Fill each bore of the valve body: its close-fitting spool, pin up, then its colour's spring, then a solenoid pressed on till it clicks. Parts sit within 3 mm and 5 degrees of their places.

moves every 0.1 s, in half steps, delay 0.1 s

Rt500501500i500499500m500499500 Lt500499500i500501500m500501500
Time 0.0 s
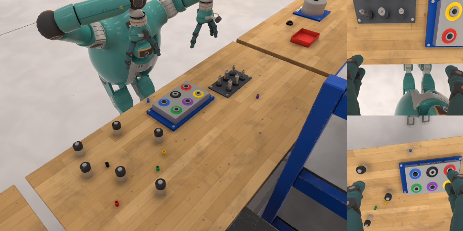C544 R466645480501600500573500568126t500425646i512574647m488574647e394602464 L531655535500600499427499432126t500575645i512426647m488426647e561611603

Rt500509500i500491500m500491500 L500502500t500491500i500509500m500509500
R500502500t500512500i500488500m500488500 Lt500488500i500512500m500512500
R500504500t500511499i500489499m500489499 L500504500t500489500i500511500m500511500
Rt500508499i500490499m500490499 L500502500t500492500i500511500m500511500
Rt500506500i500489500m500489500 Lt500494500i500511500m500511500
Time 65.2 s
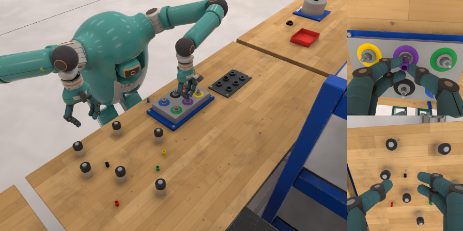C544 R421659409500600500569500573040t500471646i512528646m488528646e351621422 L510689476505600502431505428003t500512644i512489646m488494644e544621539

L500504500
hold
hold
hold
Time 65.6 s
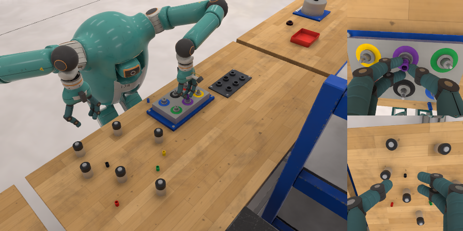C544 R421659409500600500569500573040t500471646i512528646m488528646e351621422 L510690476505600502431505428003t500512644i512489646m488494644e544621538

R507506513t500503499i500498500m500498500 L500502500t500497499i500504499
R516514529t500513496i500491498m500491498 Lt500501500i500501500
R529524552t500505499i500497499m500497499 Lt500502500i500499500m500498500
R537530569t500513496i500489497m500489497 Lt500503500i500497499m500497500
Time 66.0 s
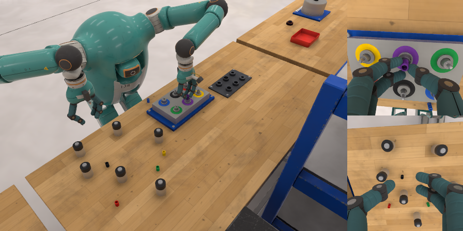C544 R424661413500600500569500573028t500478644i512523646m488523646e351620422 L509690476505600502431505428005t500513645i512488647m488494644e544621538

R542536581t500495502i500503501m500503501 Lt500503500i500496500m500495501
R545538584 Lt500508500i500492500m500490501
R546538585 Lt500513501i500487501m500483502
R546538585 L500498500t500512500i500489500m500485501
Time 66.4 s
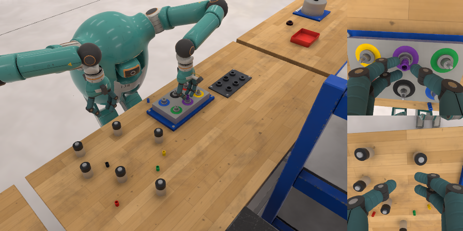C544 R433669431500600499569501573031t500476645i512524646m488524646e359617419 L509690476505600502431505428018t500519645i512482646m488486645e544621538

R545538587e574470489 L500484500t500507500m500489501
R545536584 L503466503t500503500
R545536584 L515446519i500498500
R545538584 L533436538
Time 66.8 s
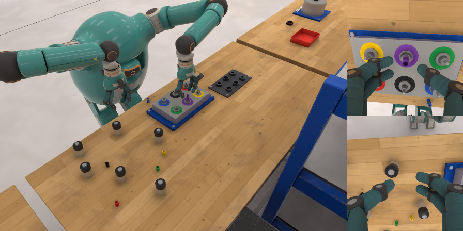C544 R444677449500600499569501573034t500474645i512525646m488525646e375611416 L510685476505600502431505428038t500528645i512473646m488473646e544620539

R546538585e610476507 L547442557500500503500
R546536585e615480516 L558456569t500501500
R546536585e618484524 L564466577500500503500
R545538584e618490533 L565472579
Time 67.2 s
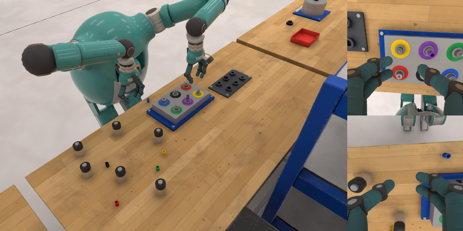C544 R454685467500600499569501573034t500474645i512525646m488525646e400606417 L521673489504600502431504428039t500529645i512472646m488473646e547616554

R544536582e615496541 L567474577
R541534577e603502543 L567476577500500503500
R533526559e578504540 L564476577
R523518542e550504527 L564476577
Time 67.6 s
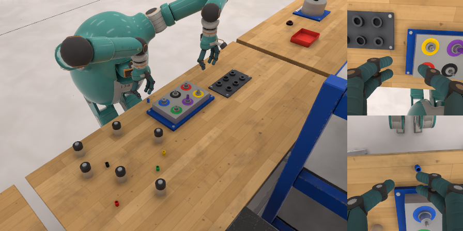C544 R463693485500600499569501573034t500474645i512525646m488525646e425605426 L535668506502600501431502427040t500529645i512472647m488473646e549617576

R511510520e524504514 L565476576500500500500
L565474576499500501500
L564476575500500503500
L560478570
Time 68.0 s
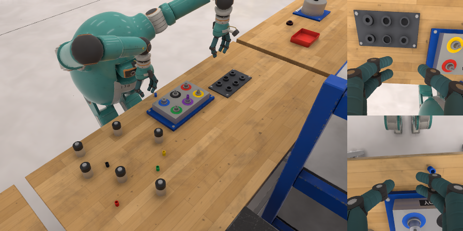C544 R466695488500600500569500573034t500474645i512525646m488525646e432606430 L550662522501600500431500427040t500529645i512472647m488473646e546619594

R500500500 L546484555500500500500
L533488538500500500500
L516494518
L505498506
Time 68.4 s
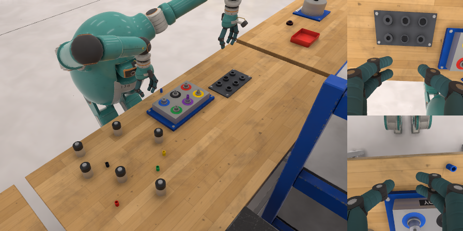C544 R466695488500600500569500573034t500474645i512525646m488525646e431606430 L559659533500600500431500427040t500529645i512472647m488473646e543621603

hold
hold
R510500510
R520500522
R535500538
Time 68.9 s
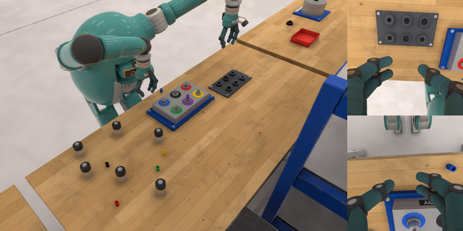C544 R466695489500600500569500573034t500474645i512525646m488525646e432606430 L559659533500600500431500427040t500529645i512472647m488473646e543622603

R546502553
R553502560501500501500e559504555
R552502559e553504554
R541500547
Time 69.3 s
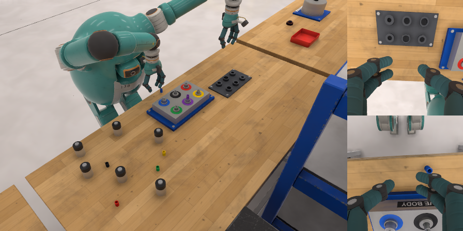C544 R475695499500600500569500573034t500474645i512525646m488525646e443607439 L559659533500600500431500427040t500529645i512472647m488473646e543621603

R529502531
R514502515
R504500504
hold
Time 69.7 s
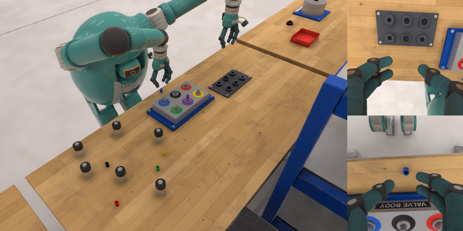C544 R482695507499600500569501573034t500474645i512525646m488525646e450608446 L559659533500600500431500427040t500529645i512472647m488473646e543621603

hold
R500520500t500504500i500497500m500497500
R501540499t500505500i500496500m500496500
R500546500i500496500m500496500
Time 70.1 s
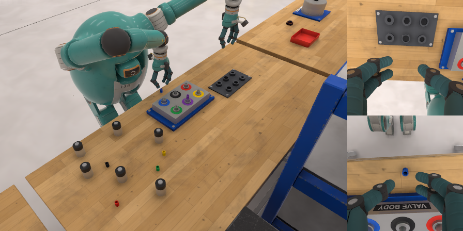C544 R482698507500600500569500573031t500476645i512524646m488524646e450609446 L559659533500600500431500427040t500529645i512472647m488473646e543621603

R500540500t500504500i500496500m500496500
R500530500t500503499i500498500m500498500e510508507
R500518500t500515495i500489497m500489497e505500509
R501508501t500504499i500497499m500497499e503502503
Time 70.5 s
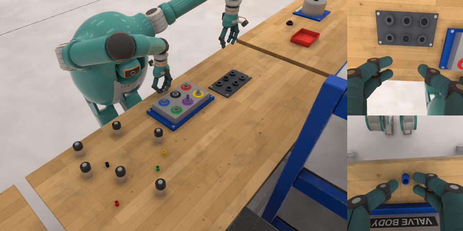C544 R482705507500600500569500573021t500481645i512519646m488519646e453613447 L559659533500600500431500427040t500529645i512472647m488473646e543621603

R500504500t500512496i500491497m500491497
Rt500492503i500503502m500503502
Ri500504502m500504502
Rt500490503i500504502
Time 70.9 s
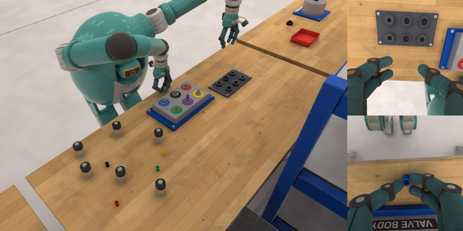C544 R482706507500600500569500573012t500486644i512515646m488514645e454614447 L559659533500600500431500427040t500529645i512472647m488473646e543621603

Rt500502501i500498501m500498501
R501500501i500495500m500496500
Rt500506500m500495500
R500500503t500501500i500499500m500499500
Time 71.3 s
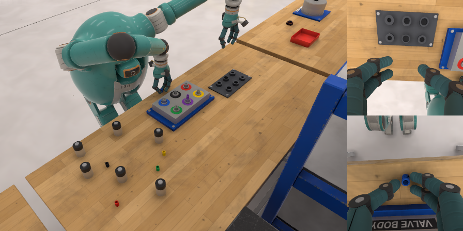C544 R483706507500600500569500573013t500485646i512514647m488514647e454614447 L559659533500600500431500427040t500529645i512472647m488473646e543621603

Rt500504498i500497499m500497499
Rt500502500i500497500m500497500
Rt500503499i500498499m500498499
Rt500505498i500496498m500497499
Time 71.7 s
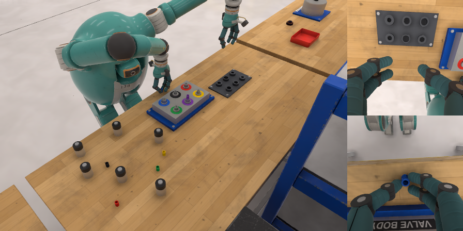C544 R483706507500600500569500573008t500487645i512513647m488511646e454614447 L559659533500600500431500427040t500529645i512472647m488473646e543621603

Rt500508496i500494497m500496498
Rt500507497i500494498
R501496499i500493498m500497499
R502482496
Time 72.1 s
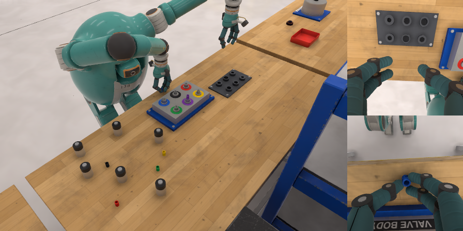C544 R483706507500600500569500573003t500490644i512513646m488508644e454614447 L559659533500600500431500427040t500529645i512472647m488473646e543621603

R502462487i500492497
R504444463t500504499
R507434437
R509432418500500500500e435474445
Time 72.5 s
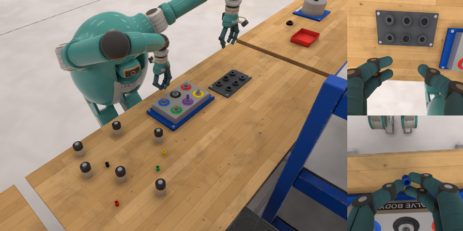C544 R483697502500600500569500573003t500490644i512513646m488506644e450610444 L559659533500600500431500427040t500529645i512472647m488473646e543621603

R509438410e431476447
R511446406
R510456408
R508482430
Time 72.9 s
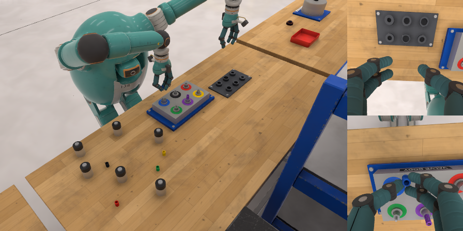C544 R485684482500600500569500573003t500490644i512513646m488506644e435606432 L559659533500600500431500427040t500529645i512472647m488473646e543621603

R504506455
R504510477
R502504493499500499500
hold
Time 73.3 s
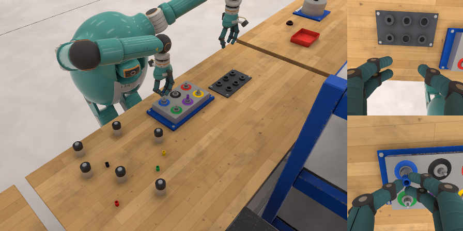C544 R486684473500600500569500573003t500490644i512513646m488506644e430609427 L559659533500600500431500427040t500529645i512472647m488473646e543621603

hold
R503508497509500497500
R506516495517500498500
R503518494513500499500
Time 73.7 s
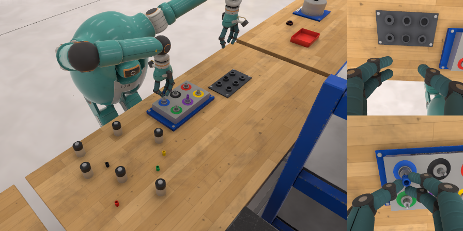C544 R486685473501600504569496573003t500490644i512513646m488506644e429609426 L559659533500600500431500427040t500529645i512472647m488473646e543621603

R501514499
R499510501
R499510501
R500510500
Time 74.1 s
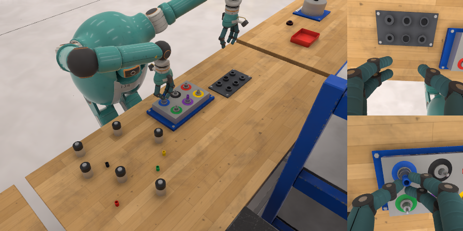C544 R486688472501600508568493573003t500490644i512513646m488506644e428613423 L559659533500600500431500427040t500529645i512472647m488473646e543621603

R500508500
hold
hold
hold
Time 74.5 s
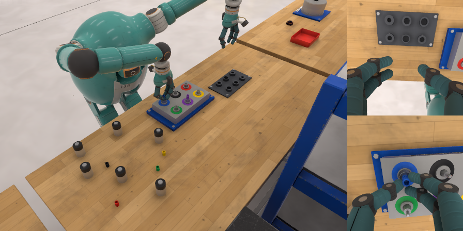C544 R486689472501600508569493573003t500490644i512513646m488506644e429614423 L559659533500600500431500427040t500529645i512472647m488473646e543621603

Rt500503499i500495498
R501502499t500499500i500499500
Rt500498500i500502500m500502500
Rt500497500i500503500m500503500
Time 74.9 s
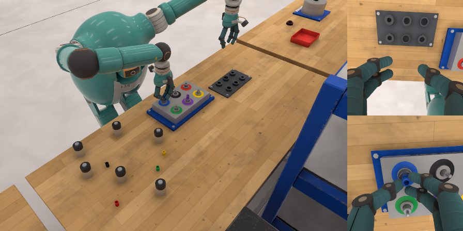C544 R486689472501600508568493573004t500489645i512513647m488506644e429614423 L559659533500600500431500427040t500529645i512472647m488473646e543621603

Rt500497500i500504500m500505500
Rt500492500i500508500m500510501
Rt500488501i500509500m500514502
R500498500m500512502
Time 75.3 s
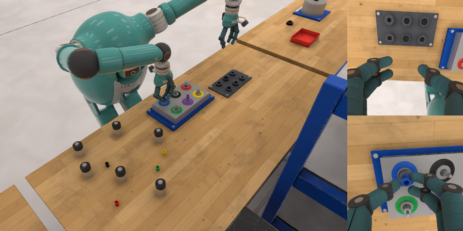C544 R486689472501600508568493573017t500482645i512519647m488514645e429614423 L559659533500600500431500427040t500529645i512472647m488473646e543621603

R500484500m500508501
R500466497t500497500e488478505
R501450477m500503501
R500446450497500500500
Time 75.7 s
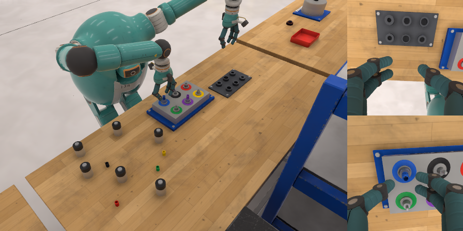C544 R486684472501600508568493573033t500474646i512525647m488524646e428612423 L559659533500600500431500427040t500529645i512472647m488473646e543621603

R503468424
R502496405497500500500
R501516398496500501500
R502524400496500501500e474518481
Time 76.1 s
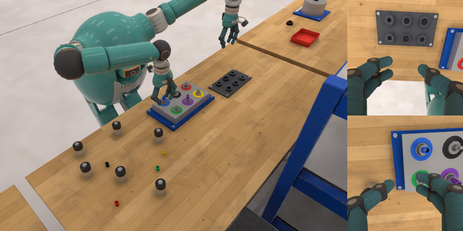C544 R487679454502600506569494573034t500474645i512525647m488525647e420612420 L559659533500600500431500427040t500529645i512472647m488473646e543621603

R502528402496500501500
R502528402496500501500
R502530400496500501500
R504530401494500500500
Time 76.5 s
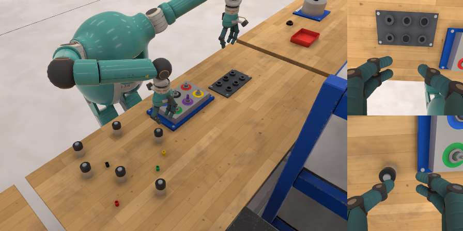C544 R487685433500600504568497573034t500474645i512525647m488525647e415617415 L559659533500600500431500427040t500529645i512472647m488473646e543621603

R503530407
R502532414494500500500e499518493
R501532436
R501526460
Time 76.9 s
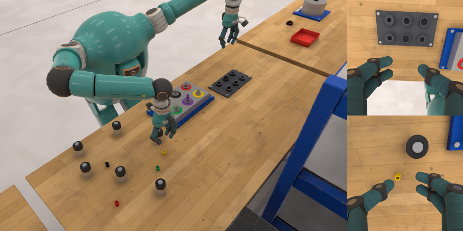C544 R487692413500600500569500573034t500474645i512525647m488525647e413622413 L559659533500600500431500427040t500529645i512472647m488473646e543621603

R501516480
hold
hold
hold
